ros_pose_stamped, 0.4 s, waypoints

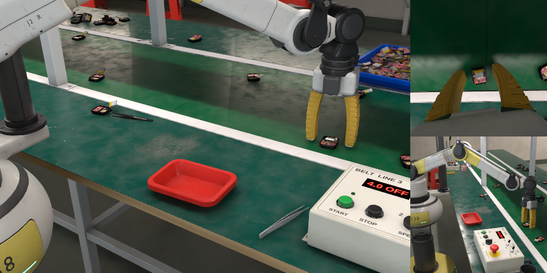R 409 652 766, 0 0 -100, 98 17 0, 65. Camera 773 -284 1282, -54 71 -46, 81 59 -4
pose: {position: {x: 0.4087, y: 0.6518, z: 0.7659}, orientation: {x: 0.642, y: 0.766, z: 0.000, w: 0.002}}
gripper: {position: 0.0648}

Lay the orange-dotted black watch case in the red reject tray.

pose: {position: {x: 0.4088, y: 0.6519, z: 0.7662}, orientation: {x: 0.643, y: 0.766, z: 0.000, w: 0.002}}
gripper: {position: 0.0309}
